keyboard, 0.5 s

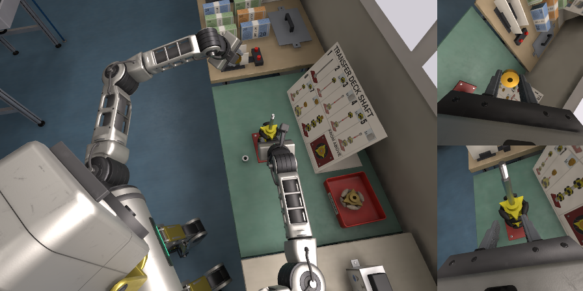R 124 791 410, -5 68 73, 100 -1 7, 46. L 12 651 673, 37 79 48, 62 -60 50, 35. Base. Camera 958, -7 89 45, 100 8 0

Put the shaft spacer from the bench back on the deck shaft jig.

R> a71 f76 s26 i2 e9 x3 L> x10
